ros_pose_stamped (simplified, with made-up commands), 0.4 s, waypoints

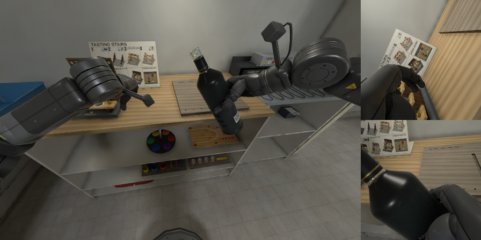R 448 -176 203, 0 68 -73, 98 -15 -14, 58, tips 13 11 124, 20 84 125, 4 85 126, -13 89 122, -28 99 105. L 569 120 160, 38 28 -88, -90 33 -28, 60, tips 15 -9 124, 24 -84 125, 6 -84 125, -10 -40 66, -22 -40 59. Base. Head -9 34. Camera 147 -15 418, 73 -12 -67, -15 -99 2
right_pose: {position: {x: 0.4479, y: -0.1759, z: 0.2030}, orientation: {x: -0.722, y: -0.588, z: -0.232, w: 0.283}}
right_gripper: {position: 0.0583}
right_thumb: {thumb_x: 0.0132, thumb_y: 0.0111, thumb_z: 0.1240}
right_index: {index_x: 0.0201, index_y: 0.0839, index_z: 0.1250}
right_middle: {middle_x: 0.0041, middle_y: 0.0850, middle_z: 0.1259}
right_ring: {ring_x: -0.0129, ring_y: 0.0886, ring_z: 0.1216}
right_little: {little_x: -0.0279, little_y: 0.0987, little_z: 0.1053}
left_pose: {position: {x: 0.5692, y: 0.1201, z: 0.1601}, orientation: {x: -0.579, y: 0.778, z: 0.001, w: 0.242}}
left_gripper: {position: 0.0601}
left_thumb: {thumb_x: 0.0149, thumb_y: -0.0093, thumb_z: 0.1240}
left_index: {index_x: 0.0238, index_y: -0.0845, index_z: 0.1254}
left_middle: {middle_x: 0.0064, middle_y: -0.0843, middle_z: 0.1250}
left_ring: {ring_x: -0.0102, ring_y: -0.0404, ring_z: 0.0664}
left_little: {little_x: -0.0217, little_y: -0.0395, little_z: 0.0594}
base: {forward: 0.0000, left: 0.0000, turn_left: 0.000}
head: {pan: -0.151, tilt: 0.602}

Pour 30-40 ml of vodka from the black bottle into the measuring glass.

right_pose: {position: {x: 0.4474, y: -0.1560, z: 0.1924}, orientation: {x: -0.703, y: -0.606, z: -0.221, w: 0.299}}
right_gripper: {position: 0.0438}
right_thumb: {thumb_x: 0.0176, thumb_y: 0.0479, thumb_z: 0.1161}
right_index: {index_x: 0.0201, index_y: 0.0608, index_z: 0.1221}
right_middle: {middle_x: 0.0047, middle_y: 0.0719, middle_z: 0.1238}
right_ring: {ring_x: -0.0126, ring_y: 0.0821, ring_z: 0.1206}
right_little: {little_x: -0.0279, little_y: 0.0993, little_z: 0.1052}
left_pose: {position: {x: 0.6016, y: 0.1639, z: 0.1604}, orientation: {x: -0.752, y: 0.642, z: 0.001, w: 0.151}}
left_gripper: {position: 0.0599}
left_thumb: {thumb_x: 0.0150, thumb_y: -0.0097, thumb_z: 0.1240}
left_index: {index_x: 0.0237, index_y: -0.0841, index_z: 0.1254}
left_middle: {middle_x: 0.0063, middle_y: -0.0838, middle_z: 0.1250}
left_ring: {ring_x: -0.0098, ring_y: -0.0404, ring_z: 0.0661}
left_little: {little_x: -0.0210, little_y: -0.0397, little_z: 0.0596}
base: {forward: 0.0000, left: 0.0001, turn_left: 0.000}
head: {pan: -0.152, tilt: 0.600}
